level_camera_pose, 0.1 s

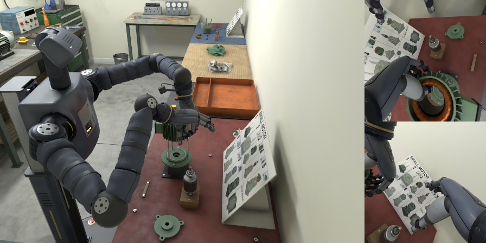R 38 565 803, 34 94 6, 88 -34 35, 96, tips 15 -12 123, 21 106 124, 4 106 125, -13 107 122, -28 104 102. L -7 649 949, -26 95 16, -58 -29 76, 25, tips 16 -29 124, 29 -68 125, 3 -69 126, -13 -63 122, -28 -64 109. Base. Camera 873, -1 54 84, 100 1 0
R510641451534594506588466535096t500500500i500500500m500500500r500500500l500500500 L498662487474595516442471576025t500500500i500500500m500500500r500500500l500500500 B500500500

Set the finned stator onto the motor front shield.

R509641451534594506588466535096 L498662487472594518443468576010t507451469i491530487m502521492r501509497
